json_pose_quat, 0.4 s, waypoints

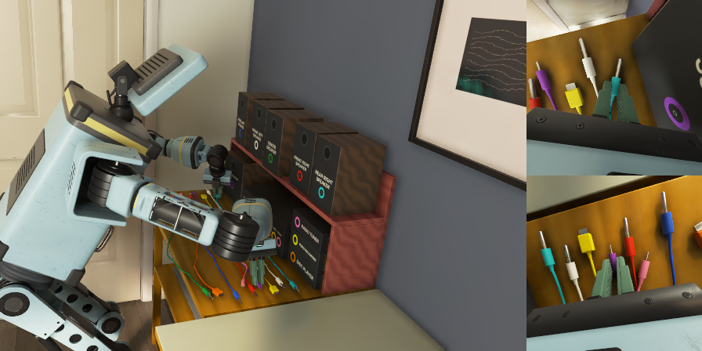R 480 -286 775, 0 -37 -93, -100 2 -1, 9. L 579 384 775, 18 33 -93, 88 -47 0, 11. Base. Camera -69 -1401 1537, 41 85 -33, 91 -40 9
{"right": {"position": [0.480, -0.286, 0.775], "rotation": [0.131, 0.687, -0.702, 0.132], "gripper": 0.009}, "left": {"position": [0.579, 0.384, 0.775], "rotation": [0.098, -0.841, -0.505, -0.164], "gripper": 0.011}, "base": [0.000, 0.000, 0.000]}

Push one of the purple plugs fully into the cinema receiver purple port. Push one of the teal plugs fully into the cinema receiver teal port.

{"right": {"position": [0.481, -0.287, 0.773], "rotation": [0.129, 0.688, -0.702, 0.132], "gripper": 0.000}, "left": {"position": [0.577, 0.381, 0.799], "rotation": [0.097, -0.843, -0.502, -0.165], "gripper": 0.006}}
